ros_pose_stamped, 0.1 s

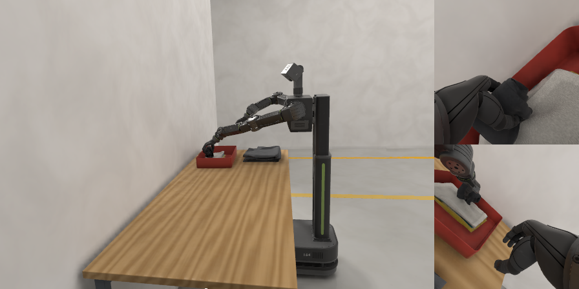R 507 -261 208, 10 1 -99, 99 6 10, 36, tips 12 15 104, 18 64 105, 3 63 105, -11 64 102, -23 66 92. L 725 -23 76, 14 1 -99, -99 -4 -14, 34, tips 13 -15 104, 18 -60 105, 4 -63 105, -11 -57 102, -23 -58 91. Base. Camera 146 2282 676, 21 -95 -22, -98 -20 -6
right_pose: {position: {x: 0.5067, y: -0.2605, z: 0.2081}, orientation: {x: 0.683, y: 0.728, z: 0.038, w: 0.036}}
right_gripper: {position: 0.0355}
right_thumb: {thumb_x: 0.0120, thumb_y: 0.0153, thumb_z: 0.1044}
right_index: {index_x: 0.0177, index_y: 0.0637, index_z: 0.1053}
right_middle: {middle_x: 0.0029, middle_y: 0.0630, middle_z: 0.1050}
right_ring: {ring_x: -0.0108, ring_y: 0.0640, ring_z: 0.1019}
right_little: {little_x: -0.0234, little_y: 0.0659, little_z: 0.0922}
left_pose: {position: {x: 0.7247, y: -0.0232, z: 0.0763}, orientation: {x: -0.721, y: 0.689, z: -0.047, w: 0.052}}
left_gripper: {position: 0.0338}
left_thumb: {thumb_x: 0.0127, thumb_y: -0.0152, thumb_z: 0.1044}
left_index: {index_x: 0.0178, index_y: -0.0602, index_z: 0.1050}
left_middle: {middle_x: 0.0036, middle_y: -0.0630, middle_z: 0.1049}
left_ring: {ring_x: -0.0108, ring_y: -0.0566, ring_z: 0.1025}
left_little: {little_x: -0.0231, little_y: -0.0578, little_z: 0.0914}
base: {forward: 0.0000, left: 0.0000, turn_left: 0.000}

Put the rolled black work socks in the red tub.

right_pose: {position: {x: 0.5066, y: -0.2608, z: 0.2078}, orientation: {x: 0.683, y: 0.728, z: 0.038, w: 0.036}}
right_gripper: {position: 0.0354}
right_thumb: {thumb_x: 0.0121, thumb_y: 0.0150, thumb_z: 0.1044}
right_index: {index_x: 0.0177, index_y: 0.0629, index_z: 0.1053}
right_middle: {middle_x: 0.0029, middle_y: 0.0631, middle_z: 0.1050}
right_ring: {ring_x: -0.0108, ring_y: 0.0636, ring_z: 0.1019}
right_little: {little_x: -0.0234, little_y: 0.0661, little_z: 0.0922}
left_pose: {position: {x: 0.7171, y: -0.0248, z: 0.0627}, orientation: {x: -0.722, y: 0.690, z: -0.039, w: 0.042}}
left_gripper: {position: 0.0325}
left_thumb: {thumb_x: 0.0125, thumb_y: -0.0164, thumb_z: 0.1045}
left_index: {index_x: 0.0177, index_y: -0.0585, index_z: 0.1046}
left_middle: {middle_x: 0.0036, middle_y: -0.0629, middle_z: 0.1050}
left_ring: {ring_x: -0.0107, ring_y: -0.0568, ring_z: 0.1023}
left_little: {little_x: -0.0232, little_y: -0.0579, little_z: 0.0914}
